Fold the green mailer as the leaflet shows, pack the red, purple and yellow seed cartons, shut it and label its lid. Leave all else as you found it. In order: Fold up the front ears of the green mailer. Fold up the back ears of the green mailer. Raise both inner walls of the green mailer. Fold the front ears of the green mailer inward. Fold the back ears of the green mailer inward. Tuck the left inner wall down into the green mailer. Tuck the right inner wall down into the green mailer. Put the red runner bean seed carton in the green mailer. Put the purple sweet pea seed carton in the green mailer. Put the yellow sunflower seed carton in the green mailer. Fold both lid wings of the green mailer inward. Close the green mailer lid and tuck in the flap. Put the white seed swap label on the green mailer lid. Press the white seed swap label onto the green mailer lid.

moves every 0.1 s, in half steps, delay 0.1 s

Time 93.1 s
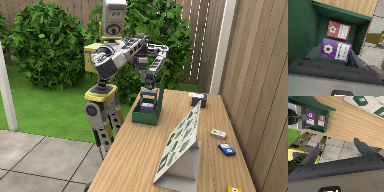C523 R500601549500600500529500404110e463571493 L516671595495597475402500521082e540590671

L500554500e495530493
L502536501e495522493
L502522501
L499514502
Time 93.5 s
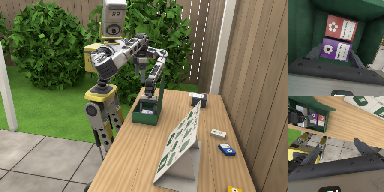C523 R500601549500600500529500404110e463571493 L516682595495597475402500521082e539596669

hold
L500502500500500500520
hold
hold
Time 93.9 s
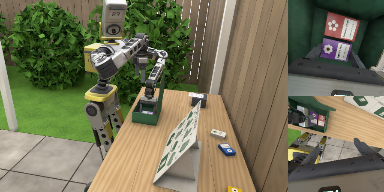C523 R500601549500600500529500404110e463571493 L516683595495597475402500521102e539596669

hold
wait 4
L500480500
L500458500
L500444500
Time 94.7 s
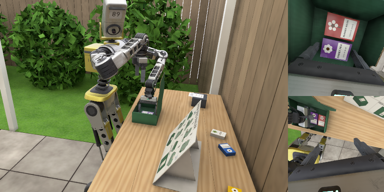C523 R500601549500600500529500404110e463571493 L516680595495597474402500521102e540594670

L497436501500500500468
L492428503e506454510
L487428507502498501500e505448507
L483448538513486502500
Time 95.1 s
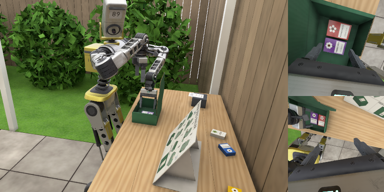C523 R500601549500600500529500404110e463571493 L514666595495597474402501520070e541584672

L478470574521474502500
L474478599527468500500
L473480607530466499500
L477482589526474497500
